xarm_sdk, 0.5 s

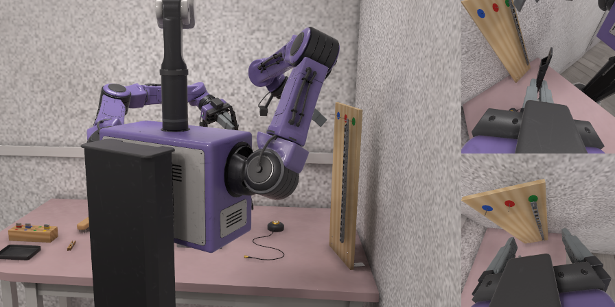R 527 -144 484, 50 -56 -66, -75 -67 0, 94. L 567 175 422, -15 -86 -49, -92 30 -24, 9. Base. Camera -835 -742 698, 81 54 -22, 55 -83 0
right.set_servo_cartesian([527.0, -144.2, 483.5, -180.0, -48.8, -48.3])
right.set_gripper_position(850)
left.set_servo_cartesian([566.5, 175.4, 421.7, -153.5, -57.1, -130.9])
left.set_gripper_position(84)
base.move(0.0, 0.0, 0.0)

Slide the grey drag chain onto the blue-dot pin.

right.set_servo_cartesian([541.3, -160.0, 479.4, -179.9, -49.0, -48.2])
left.set_servo_cartesian([566.2, 175.5, 421.8, -153.4, -57.1, -130.9])
left.set_gripper_position(0)
base.move(0.1, 0.0, 0.0)
